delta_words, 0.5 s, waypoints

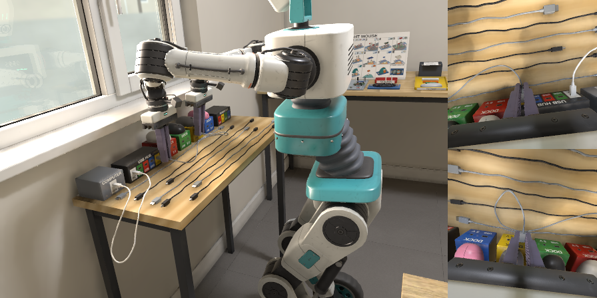R -136 430 1349, -12 99 6, -45 0 -89, 15. L -233 435 1111, 0 100 -1, -45 -1 -89, 8. Base. Camera 471, -3 36 93, 100 9 0

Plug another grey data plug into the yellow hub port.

R right 2 up 1 near 1 tipright 1 close 15 L right 5 up 2 near 3 tipaway 0 open 1 B501500499
